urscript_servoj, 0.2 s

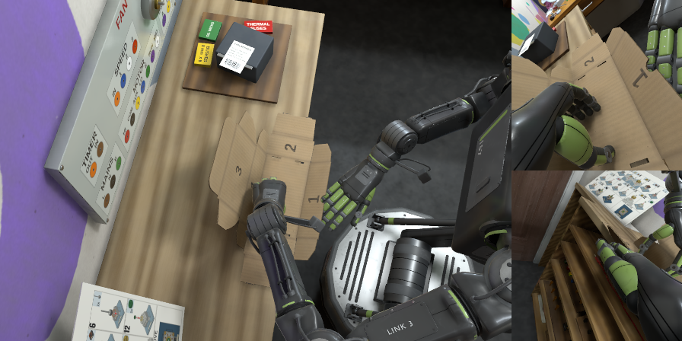R joints -10 24 -38 120 36 -46 -22, 274 20 766, 8 32 -94, 49 81 32, 30, tips 55 104 74, 27 144 97, 4 153 102, -17 143 99, -40 122 87. L joints 72 41 -99 95 95 -38 -33, 452 88 817, 0 0 -100, -22 98 0, 56, tips 16 -11 124, 21 -82 125, 4 -83 125, -12 -83 122, -28 -84 109. Torso joints 432. Base. Camera 378 484 1973, 12 -38 -92, -95 -31 1
servoj([-0.1662, 0.4111, -0.6609, 2.0950, 0.6244, -0.8013, -0.3901]) # right
rq_move(176) # right
set_thumb([0.055, 0.104, 0.074]) # right
set_index([0.027, 0.144, 0.097]) # right
set_middle([0.004, 0.153, 0.102]) # right
set_ring([-0.017, 0.143, 0.099]) # right
set_little([-0.040, 0.122, 0.087]) # right
servoj([1.2637, 0.7220, -1.7255, 1.6525, 1.6568, -0.6551, -0.5768]) # left
rq_move(105) # left
set_thumb([0.016, -0.011, 0.124]) # left
set_index([0.021, -0.082, 0.125]) # left
set_middle([0.004, -0.083, 0.125]) # left
set_ring([-0.012, -0.083, 0.122]) # left
set_little([-0.028, -0.084, 0.109]) # left
set_torso([0.432])
set_base([0.000, 0.000, 0.0000])

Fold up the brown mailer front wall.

servoj([-0.0844, 0.3839, -0.6488, 2.1334, 0.6147, -0.9388, -0.3302]) # right
rq_move(177) # right
set_index([0.027, 0.143, 0.097]) # right
set_middle([0.005, 0.153, 0.102]) # right
set_ring([-0.017, 0.144, 0.098]) # right
set_little([-0.041, 0.124, 0.085]) # right
servoj([1.2439, 0.7210, -1.7278, 1.6401, 1.6628, -0.6429, -0.6006]) # left
rq_move(106) # left
set_thumb([0.014, -0.013, 0.124]) # left
set_index([0.021, -0.083, 0.125]) # left
set_middle([0.004, -0.084, 0.125]) # left
set_little([-0.028, -0.085, 0.110]) # left
set_base([0.000, 0.000, 0.0001])
